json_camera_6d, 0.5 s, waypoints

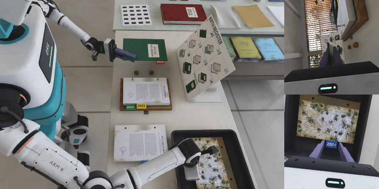R 205 324 833, 21 56 80, 5 82 -58, 60. L -50 -201 1073, 92 35 -19, -6 58 81, 16. Base. Camera 1656, 5 -58 -81
{"right": {"position": [0.205, 0.324, 0.833], "rotation": [0.976, -0.162, -0.148, 0.047, 0.815, -0.577], "gripper": 0.060}, "left": {"position": [-0.050, -0.201, 1.073], "rotation": [-0.388, 0.735, -0.555, -0.055, 0.583, 0.811], "gripper": 0.016}, "base": [0.000, 0.000, 0.000]}

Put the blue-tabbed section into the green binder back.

{"right": {"position": [0.206, 0.297, 0.797], "rotation": [0.966, -0.241, -0.091, 0.148, 0.810, -0.568], "gripper": 0.060}, "left": {"position": [-0.050, -0.202, 1.071], "rotation": [-0.389, 0.743, -0.545, -0.043, 0.576, 0.816], "gripper": 0.000}, "base": [0.000, 0.000, 0.000]}
